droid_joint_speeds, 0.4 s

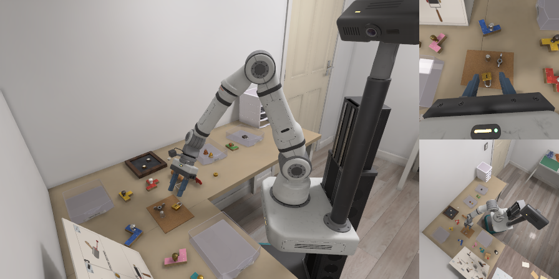R joints 4 17 128 -111 -32 -117, 533 80 880, 35 48 -80, 80 -60 -1, 45. Torso joints 403. Base. Camera 299 794 1489, 10 -88 -46, -99 -10 -4

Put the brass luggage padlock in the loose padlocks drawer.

[-0.07, 0.07, -0.01, 0.12, 0.03, -0.15, 0.59, 0.000, 0.000, 0.000, 0.000]
